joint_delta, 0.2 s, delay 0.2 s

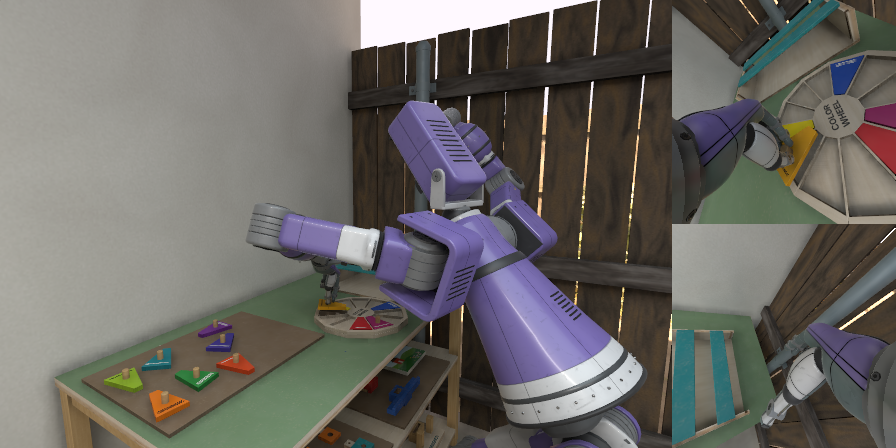R joints 167 62 -79 85 -105 115 -138, 474 -409 436, 0 0 -100, 87 -50 0, 96, tips 15 -12 123, 21 106 124, 4 106 125, -13 107 122. L joints 142 41 -117 112 82 -37 13, 523 56 64, 8 8 -99, -50 87 2, 7, tips 15 -35 125, 24 -58 125, 6 -56 126, -10 -40 63. Torso joints 302. Base. Camera -342 800 469, 74 -66 -14, -67 -74 -2

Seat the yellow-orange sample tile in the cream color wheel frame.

Rt500500500i500500500m500500500r500500500 L486489498480523496460493t500497499i499502500m500503499r500500501 B500500500
